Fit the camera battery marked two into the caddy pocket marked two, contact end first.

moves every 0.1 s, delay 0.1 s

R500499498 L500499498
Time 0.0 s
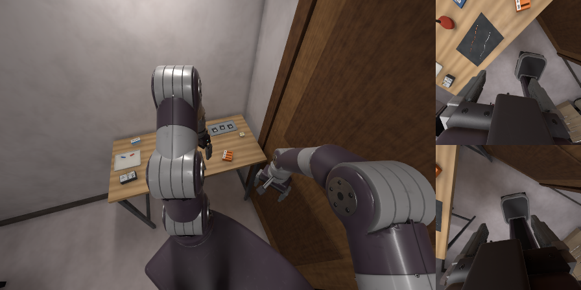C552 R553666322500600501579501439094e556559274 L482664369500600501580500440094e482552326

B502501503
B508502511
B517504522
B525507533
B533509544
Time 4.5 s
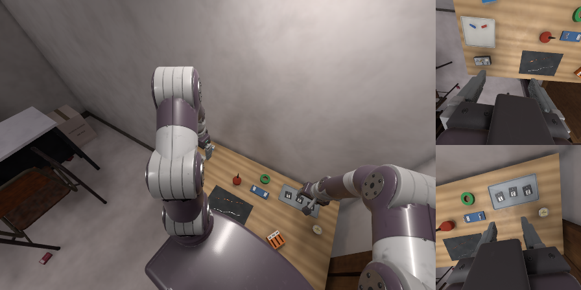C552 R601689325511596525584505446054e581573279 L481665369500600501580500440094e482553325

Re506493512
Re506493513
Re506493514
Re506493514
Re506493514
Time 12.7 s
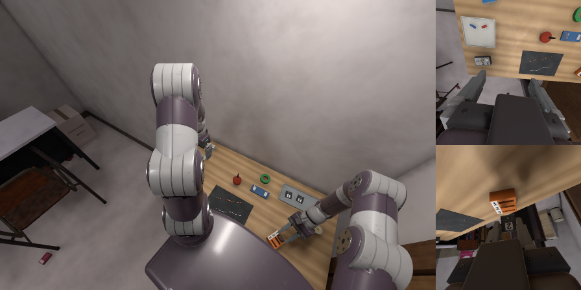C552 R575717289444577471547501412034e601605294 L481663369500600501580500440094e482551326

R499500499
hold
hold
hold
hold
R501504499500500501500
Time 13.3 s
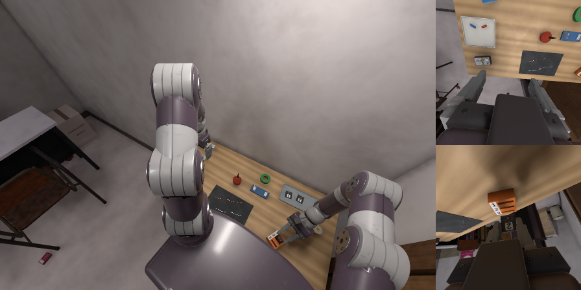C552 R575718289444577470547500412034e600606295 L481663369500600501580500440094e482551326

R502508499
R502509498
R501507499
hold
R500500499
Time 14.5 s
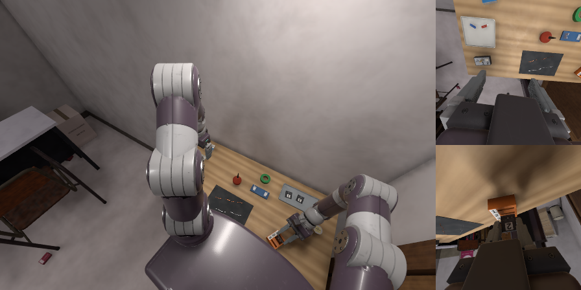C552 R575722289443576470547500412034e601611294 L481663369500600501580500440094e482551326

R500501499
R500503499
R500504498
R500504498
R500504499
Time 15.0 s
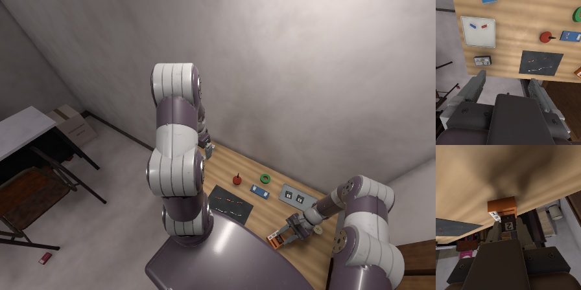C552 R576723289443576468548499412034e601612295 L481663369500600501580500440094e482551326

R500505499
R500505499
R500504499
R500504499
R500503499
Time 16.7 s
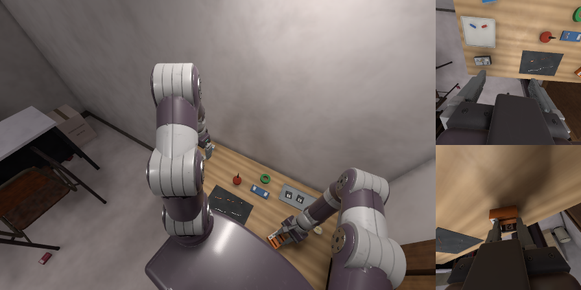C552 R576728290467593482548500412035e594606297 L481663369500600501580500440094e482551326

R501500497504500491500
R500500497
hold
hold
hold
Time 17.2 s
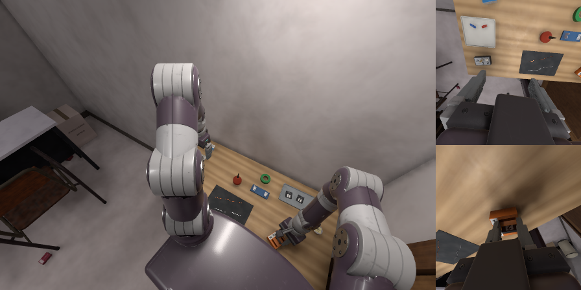C552 R577728289480597488548499412035e589603296 L481663369500600501580500440094e482551326

hold
R500500498500500500517
hold
hold
hold
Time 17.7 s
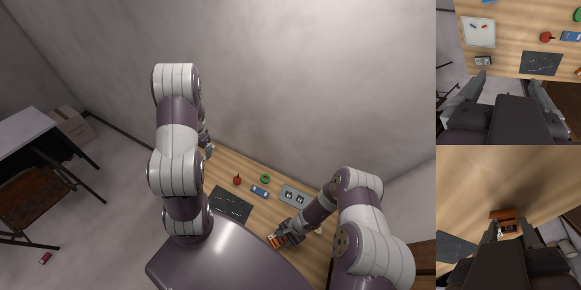C552 R576729289480597488548499412052e588603297 L481663369500600501580500440094e482551326

R500492498
R499480496
R496469491499500503500
R492462483495500510500
R491462477493500512500
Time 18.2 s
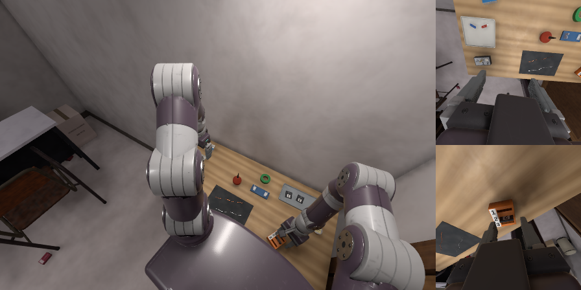C552 R576719287477596487548500412052e589596295 L481663369500600501580500440094e482551326

R491469475493499510500
R493481482495499507500
R496491491
R498497496
hold
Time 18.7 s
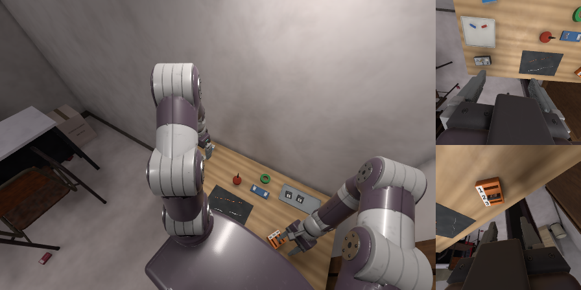C552 R572708279465591479549499413052e594586293 L481663369500600501580500440094e482551326

hold
hold
R500500499
hold
R500500499
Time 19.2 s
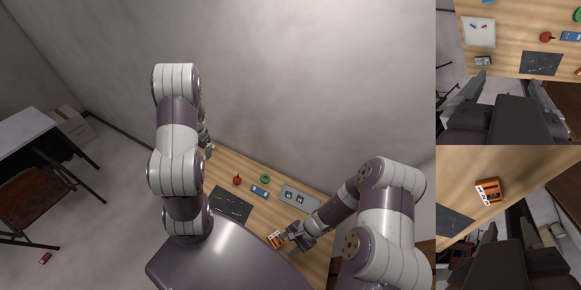C552 R572708279465591479549498413052e594587293 L481663369500600501580500440094e482551326

hold
hold
hold
hold
hold
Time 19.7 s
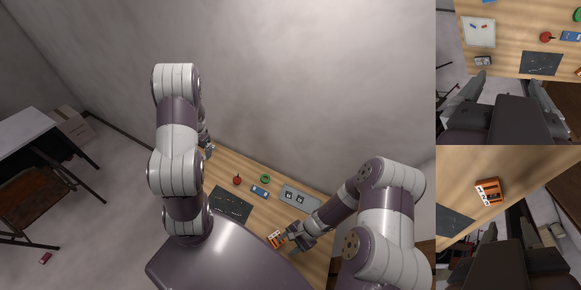C552 R572708279465591479549498413052e594587293 L481663369500600501580500440094e482551326

done
